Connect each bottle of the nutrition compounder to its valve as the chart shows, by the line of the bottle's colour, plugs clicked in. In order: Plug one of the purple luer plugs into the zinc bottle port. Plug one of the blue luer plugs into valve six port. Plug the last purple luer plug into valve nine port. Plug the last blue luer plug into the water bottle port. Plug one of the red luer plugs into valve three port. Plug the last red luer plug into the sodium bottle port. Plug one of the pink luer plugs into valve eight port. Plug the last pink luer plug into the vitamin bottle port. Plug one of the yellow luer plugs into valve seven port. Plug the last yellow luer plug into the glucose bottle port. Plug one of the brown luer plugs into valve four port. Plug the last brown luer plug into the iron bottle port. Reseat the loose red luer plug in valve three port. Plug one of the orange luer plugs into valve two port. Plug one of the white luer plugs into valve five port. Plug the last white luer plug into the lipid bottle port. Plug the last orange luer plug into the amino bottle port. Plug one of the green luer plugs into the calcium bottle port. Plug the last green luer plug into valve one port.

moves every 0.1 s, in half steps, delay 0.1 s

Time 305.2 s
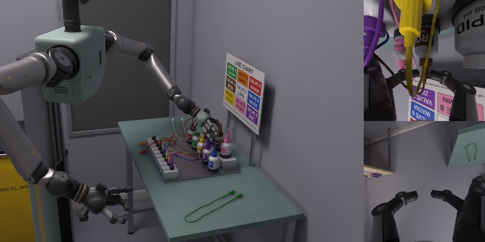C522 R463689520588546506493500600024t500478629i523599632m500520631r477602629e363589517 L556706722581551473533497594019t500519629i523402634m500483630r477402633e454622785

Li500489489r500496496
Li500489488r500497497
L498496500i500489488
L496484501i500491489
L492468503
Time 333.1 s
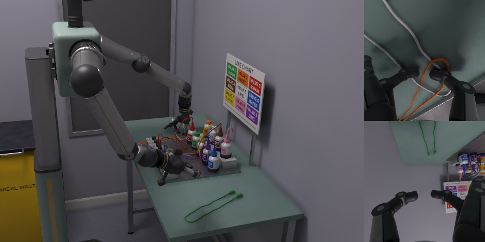C522 R517689592575546547447500585024t500478629i523599632m500520631r477602629e430588543 L507745794494600504579508439018t500519629i523398629m500483631r477397629e450633768

hold
L494498501500502500500
L492496499500510500500
L492492499500520500500
L491492497500526500500
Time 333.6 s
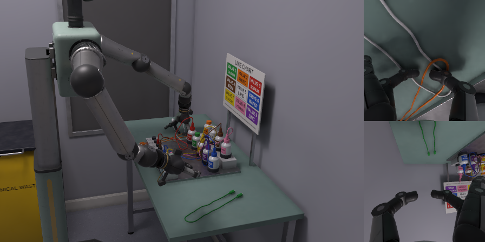C522 R517689592575546547447500585024t500478629i523599632m500520631r477602629e430589543 L507745794494600504577508437018t500519628i523398629m500483631r477397629e450632769

L491496497500528500500t500500501
L494502499500522500500
L494506499500514500500
L496506499
L494508501
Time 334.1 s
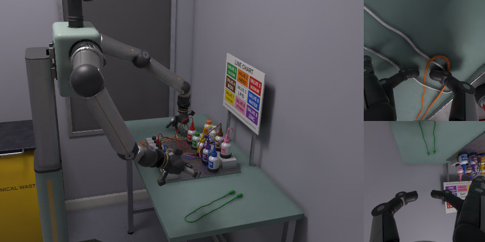C522 R517689592575546547447500585024t500478629i523599632m500520631r477602629e430588543 L506745794495600506562508422018t500519629i523398629m500483631r477397629e450629774

hold
hold
hold
Lt500498500m500502500
Lt500495500m500505500
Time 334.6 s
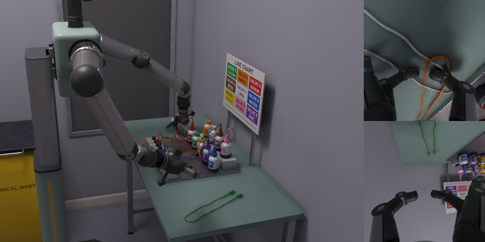C522 R517689592575546547447500585024t500478629i523599632m500520631r477602629e430589543 L507746794496600505562507422017t500518629i523398629m500483631r477397629e449630773

Lm500505500
L492504501m500505500
Lt500496501m500505500
Lt500497501m500505500
Lm500505500
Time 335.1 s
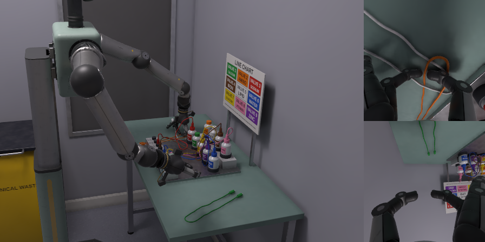C522 R517689592575546547447500585024t500478629i523599632m500520631r477602629e430589543 L507746794495600505562507422006t500513628i523398629m500490631r477397629e450630773

Lt500497501m500505500
Lt500497501m500506500
Lt500496500
Lt500496500m500506499
Lt500497498m500507496r500501501
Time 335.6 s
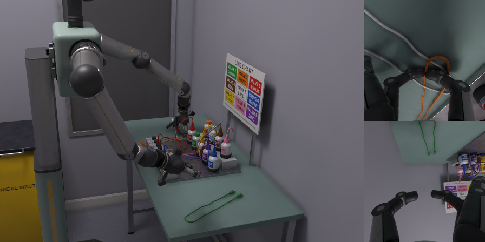C522 R517689592575546547447500585024t500478629i523599632m500520631r477602629e430588543 L506746794495600506562507422000t500510629i523398629m500494632r477397629e450630773

Lt500491494i500505504m500517488r500505504
Lt500485489i500506505m500525480r500506505
Lt500483488i500506505m500526478r500506505
Li500506505r500506505
Li500506505r500506505
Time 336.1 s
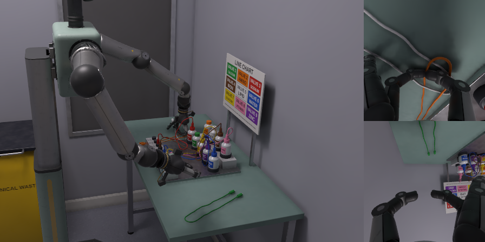C522 R517689592575546547447500585024t500478629i523599632m500520631r477602629e430589543 L506746794495600506562508422000t500510628i523403634m500496631r477403634e450630773

Li500507505r500507505
Lr500507505
Li500507505
Lr500505503
L494496499i500507504r500503502
L494488499i500507504
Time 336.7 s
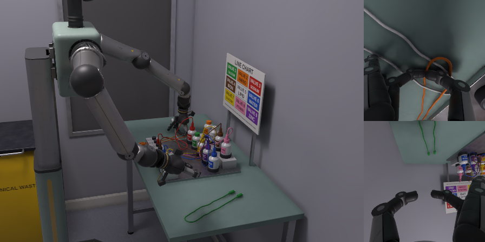C522 R517689592575546547447500585024t500478629i523599632m500520631r477602629e430588543 L506746794495600507562508422000t500510629i523407637m500496631r477411640e450630772

L496478499i500506504r500503502
L498470500i500507504r500502501
L498476500i500507504r500501500
Li500504502
L496498499i500503501r500502501
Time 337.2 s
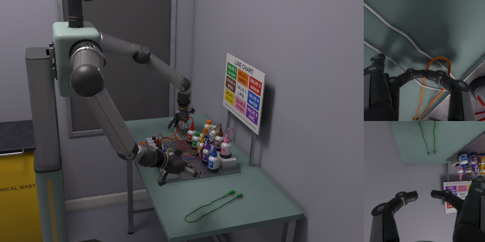C522 R517689592575546547447500585024t500478629i523599632m500520631r477602629e430588543 L506741794495600506562508422000t500510629i523417643m500496631r477415642e449624779

Li500502501r500504502
L498496502500500498500i500503501
L513480514502496486500i500503501
L528458523503492473500r500503501e468466573
L533440527507488472500e469462566
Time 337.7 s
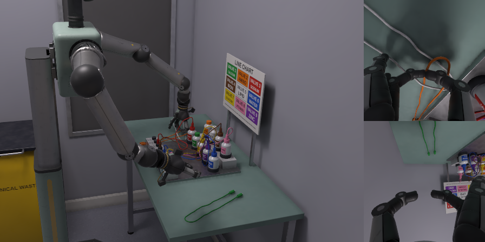C522 R517689592575546547447500585024t500478629i523599632m500520631r477602629e430588543 L509738796502600507564504423000t500510629i523422645m500496631r477418644e446619787

L531432525510486478500r500503501e485458541
L525424516510486486500m500526478r500502501
L516420509505486495500t500483487
L509418507502484500500
L505416505498484502500
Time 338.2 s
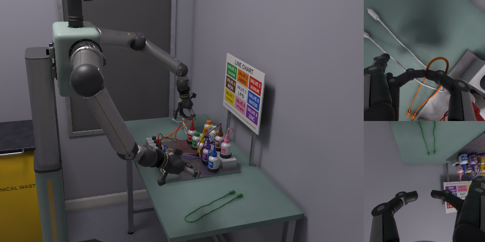C522 R517689592575546547447500585024t500478629i523599632m500520631r477602629e430588543 L516721800515598515573500431000t500510629i523422645m500496631r477422645e443609795

L501414504496486503500
L499418504496486503500
L498424502496486503500
L498436502496488503500
L498462502
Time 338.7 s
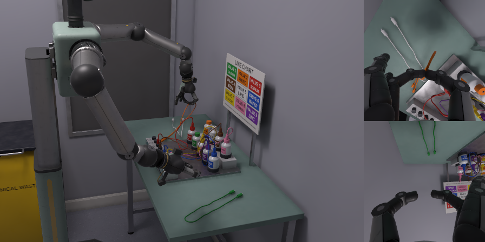C522 R517689592575546547447500585024t500478629i523599632m500520631r477602629e430588543 L517697801511598514582499443000t500510629i523422645m500496631r477422645e442595798

L498486500500498502500
hold
hold
hold
hold
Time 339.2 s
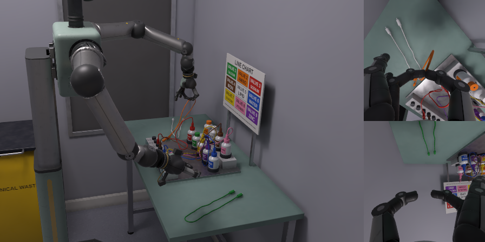C522 R517689592575546547447500585024t500478629i523599632m500520631r477602629e430588543 L517693801509599514583500445000t500510629i523422645m500496631r477422645e442595798

L494478503487484506500
L493458505472468515500
L495450505466460516500
L492450503464458514500e536490453
L490448504462458513500e533482454
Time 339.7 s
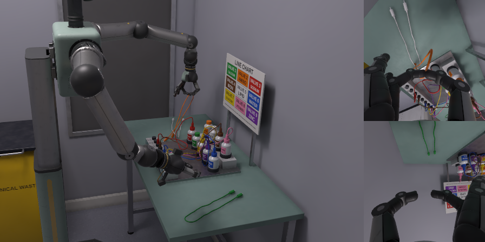C522 R517689592575546547447500585024t500478629i523599632m500520631r477602629e430588543 L516686801499600495594500466000t500510629i523422645m500496631r477422645e446594793

L490442504461460509500e524488463
L487442504460460505500e502488498
L483446505460460501500e479486528
L475448506457460499500e460488552
L475448506457462497500e447488566
